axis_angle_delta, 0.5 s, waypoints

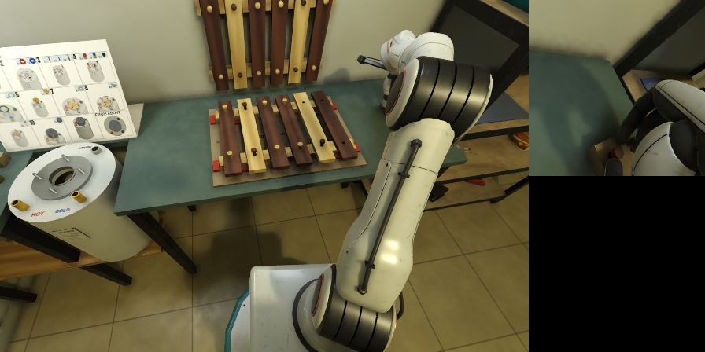R 743 -354 26, -5 -13 -99, 69 -72 6, 11, tips 24 44 154, 25 90 157, 9 62 105, -14 57 94, -30 55 84. Camera 15 153 604, 58 -2 -82, -3 -100 0

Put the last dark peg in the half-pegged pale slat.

position: -0.1 0.1 0.0; rotation: -0.98 -0.15 -0.09 0.1; gripper: 0.3; thumb: 0.0 0.5 0.0; index: 0.0 -0.5 0.0; middle: 0.0 0.0 0.0; ring: 0.0 0.0 -0.1; little: 0.0 0.0 0.0
